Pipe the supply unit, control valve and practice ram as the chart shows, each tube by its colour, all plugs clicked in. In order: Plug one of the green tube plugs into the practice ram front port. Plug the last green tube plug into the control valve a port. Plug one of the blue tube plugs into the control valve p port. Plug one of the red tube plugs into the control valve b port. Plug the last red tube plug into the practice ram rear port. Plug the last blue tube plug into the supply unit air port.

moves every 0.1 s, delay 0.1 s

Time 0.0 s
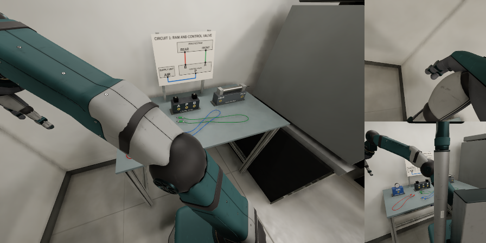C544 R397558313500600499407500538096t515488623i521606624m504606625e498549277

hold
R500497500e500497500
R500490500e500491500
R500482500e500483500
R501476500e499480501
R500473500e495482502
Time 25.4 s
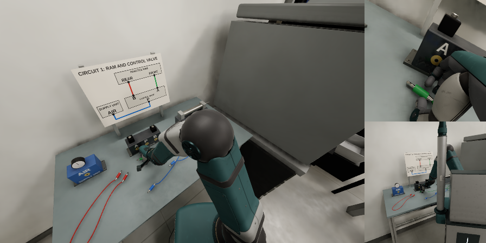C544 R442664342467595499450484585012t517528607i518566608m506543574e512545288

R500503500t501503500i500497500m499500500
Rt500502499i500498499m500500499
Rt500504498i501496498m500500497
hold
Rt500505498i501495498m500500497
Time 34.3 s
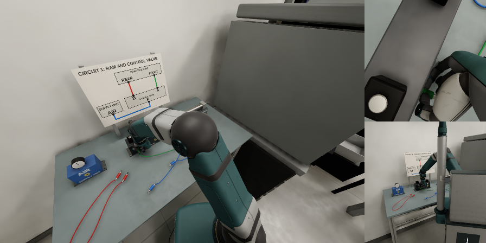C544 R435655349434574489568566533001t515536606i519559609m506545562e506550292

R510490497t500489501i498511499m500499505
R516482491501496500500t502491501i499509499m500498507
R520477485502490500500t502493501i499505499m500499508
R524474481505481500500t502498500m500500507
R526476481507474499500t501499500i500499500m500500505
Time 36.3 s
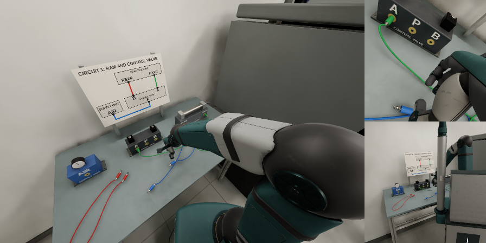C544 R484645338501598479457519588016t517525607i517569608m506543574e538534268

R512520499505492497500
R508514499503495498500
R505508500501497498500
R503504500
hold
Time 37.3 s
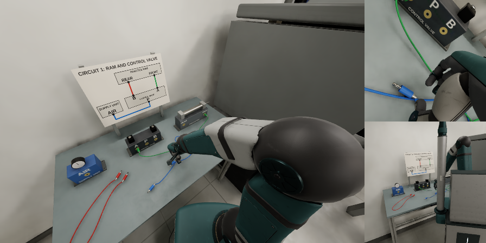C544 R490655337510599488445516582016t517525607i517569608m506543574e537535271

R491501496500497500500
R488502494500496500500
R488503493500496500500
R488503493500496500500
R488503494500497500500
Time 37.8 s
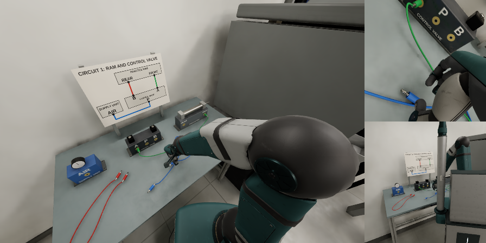C544 R486656335511599488440516579016t517525607i517569608m506543574e535535272

R490504495500497500500
R493504496
R496506498
R498508499
R499509499
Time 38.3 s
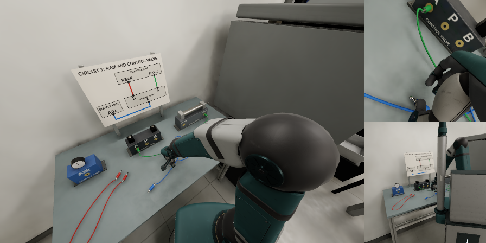C544 R482659334511599489437516576016t517525607i517569608m506543574e533535274

R500509499500500500500
R500509500
R500509500
R500506500
R501503500
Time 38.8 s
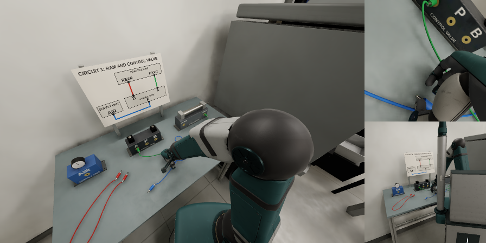C544 R482663333511599489437516576016t517525607i517569608m506543574e530537277

R504501501500501500500
R506500503500502500500
R507499503500502500500
R508500503500502500500
R508500503500502500500
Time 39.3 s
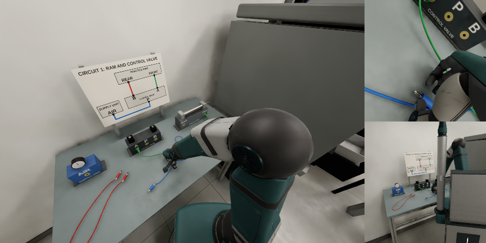C544 R484664334511599488439516578016t517525607i517569608m506543574e530537278

R508500504500502500500
R508500504500503500500
R508500503t501505500i501495500
R505501502
R502502501i501495500
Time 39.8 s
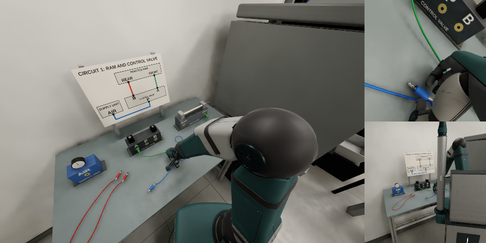C544 R488664336511599488443516580013t517527607i517567608m506543574e531536278

R501502501
Rt500501500i500499500
Rt499499499i500498499m500500499
Rt500502500i500495500m499500500
Rt500504500m499500500
R500500500i500495500m500500501
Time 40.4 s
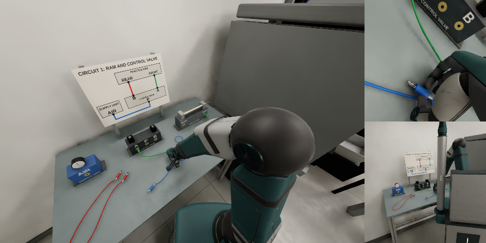C544 R488665336511599488443516580008t517530606i518562607m506543574e531537278

Rt500504500i501495500
Ri501495500
Rt500500499i500499500
Rt500501498i500498498m500500499
Rt501504497i501495496m500500497
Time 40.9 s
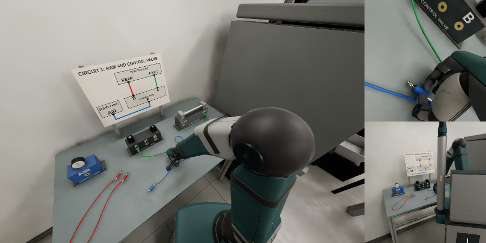C544 R488665336511599488443516580001t518534607i519557609m506543575e531537278

Rt501506497i501494496
Rm500500497
Rt500507497i501492497m500500497
R500498500m500500497
R500495500m500500497
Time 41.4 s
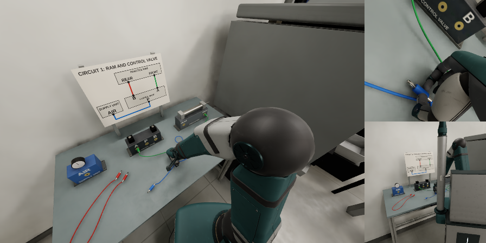C544 R488665336511599488443516580002t518534606i518557608m506543571e531537278

R500491500
R500487500i502492495m500500497
R500483500
R500481500m500500497
R501482500
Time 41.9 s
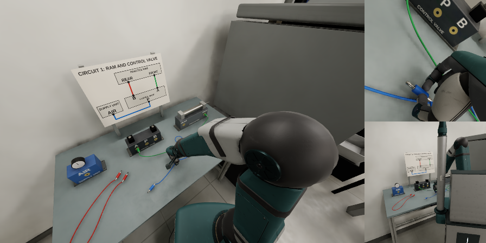C544 R488659336511599488443516580001t518534607i519557609m506544566e534535274

R500484500m500501498
R500491501
R500497500
hold
hold
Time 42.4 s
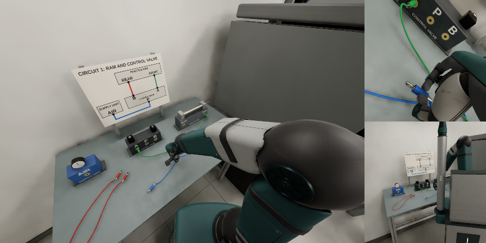C544 R488653336511599488443516580002t518534607i519556608m506544564e537534269

R499493501499503501500
R496485503497506502500
R493478504495510503500
R490475505494514505500t501509495i501491494
R486479506492520507500t502515492i502486491
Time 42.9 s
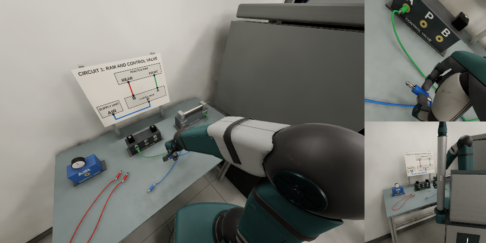C544 R487647337507598483449518584002t518534607i519556608m506545564e539534267

R483487506490524507500t502517490i503484489
R481495507489525507500t502518489i503483489m500500499
R481499507489526507500t502519489i503483489
R482501506489526507500
R482501505490526506500
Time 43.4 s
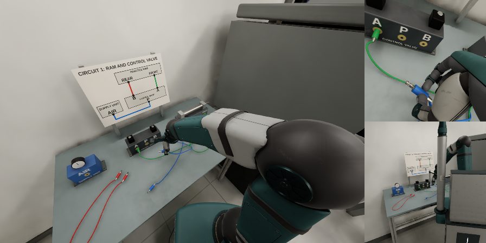C544 R477641340484593468485530594002t518533607i519556608m506545563e536535270

R481501505490526506500
R480500506490527506500
R480500505490527505500
R480502505491527505500
R481507506491527504500
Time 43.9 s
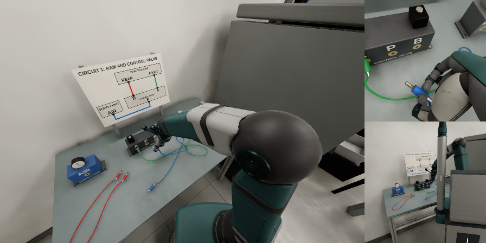C544 R465641342457584466526548584002t518533607i519556608m506544563e530536276

R482514507491526503500
R485524508493522502500
R490531508495518502500
R494528507497513501500
R496521506498508501500
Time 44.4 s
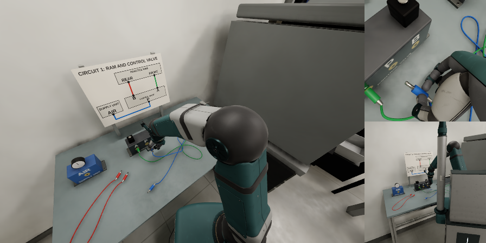C544 R456650347440577477555560558002t518533607i519556608m506544563e521541285

R498514504499505501500
R499508502500503501500
R500503501
R500501500500501500500
hold
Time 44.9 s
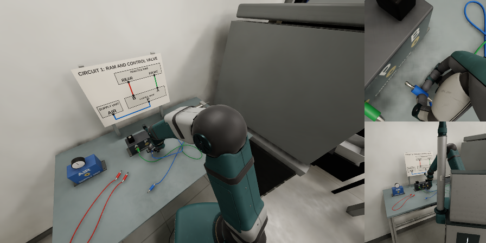C544 R455657349438576481559562552002t518533608i519556608m506544563e517544289

hold
R499498502498500498500
R498497504495500496500
R496497506493500494500
R495496507493500494500
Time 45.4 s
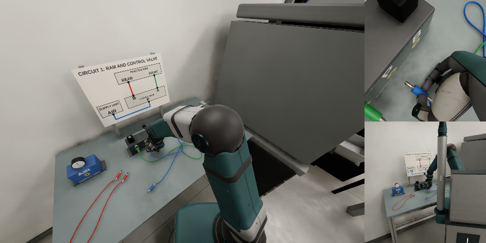C544 R454657349440577479561562549002t518533608i519556608m506544563e516545291

R495496508494500494500
R495497508495500495500
R496499506497500497500
R497499504499500499500
R497499504
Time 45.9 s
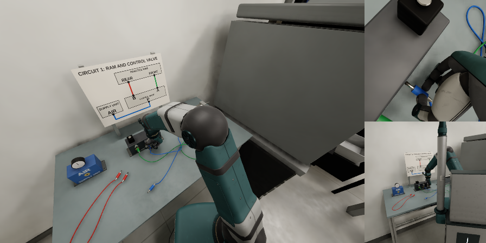C544 R452655353447579471567561543002t518533608i519556608m506544563e512549296

R497500504
R497501504
R498500503
hold
hold
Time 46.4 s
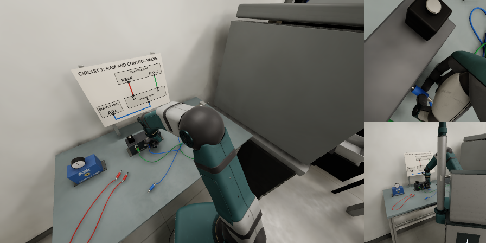C544 R451655355447580471567561543002t518533608i519556608m506544563e511550297

R500500501
hold
R499500501
R498500502500501500500
R497499503499502500500
R496499503499504499500
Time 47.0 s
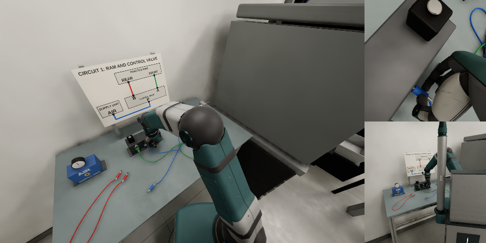C544 R450655355447579471567561543002t518533608i519556608m506544563e510550298

R496499504499505499500
R496499504499506499500
R496500505499506499500
R495500506t504519488i503484489m500501500
R495500506
